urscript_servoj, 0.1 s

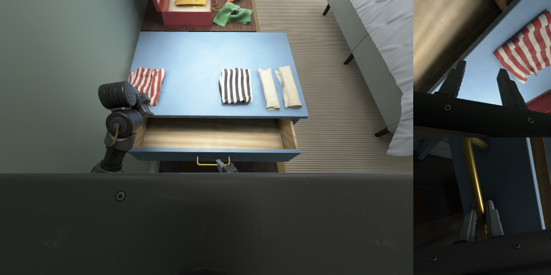R joints -30 -1 -17 96 -7 -9 91, 321 -57 707, 76 41 -50, 55 0 83, 12. L joints 10 11 -19 121 30 -106 -67, 497 240 911, 41 -4 -91, 79 51 34, 50. Torso joints 815. Base. Head 0 66. Camera 111 0 1487, 40 0 -91, 0 -100 0
servoj([-0.5228, -0.0224, -0.2968, 1.6668, -0.1277, -0.1575, 1.5887]) # right
rq_move(227) # right
servoj([0.1809, 0.1968, -0.3339, 2.1182, 0.5251, -1.8427, -1.1753]) # left
rq_move(139) # left
set_torso([0.815])
set_base([0.000, 0.000, 0.0000])
set_head([-0.0016, 1.1529])

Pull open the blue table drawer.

servoj([-0.5916, -0.0143, -0.3047, 1.6879, -0.1247, -0.1194, 1.5748]) # right
rq_move(255) # right
servoj([0.1789, 0.1998, -0.3365, 2.1244, 0.5239, -1.8442, -1.1703]) # left
set_base([0.000, 0.000, 0.0004])
